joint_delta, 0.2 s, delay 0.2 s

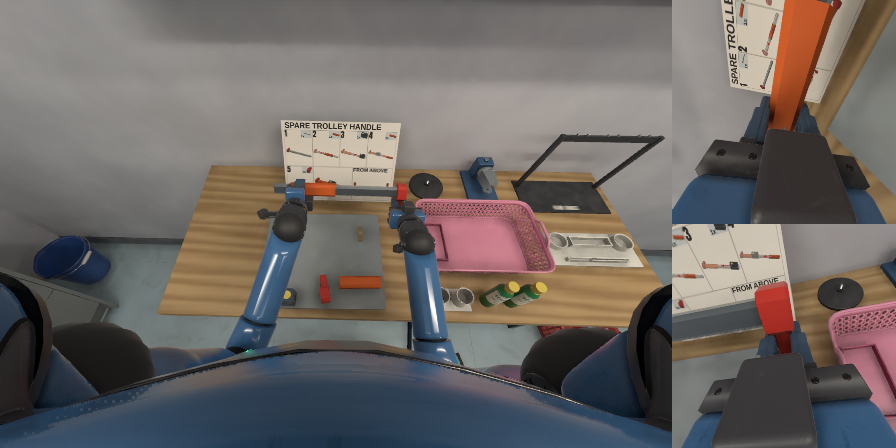R joints -3 -8 113 -3 -43 5, 578 -195 176, 88 2 -47, 0 -100 -3, 22. L joints -18 -2 115 -20 -54 -70, 592 116 224, 89 1 -46, -46 1 -89, 38. Torso joints 787. Base. Head 1 59. Camera 98 1 847, 51 1 -86, 1 -100 0

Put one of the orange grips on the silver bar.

R507497501522508489478 L348568420359441654491 B500500500 E499500
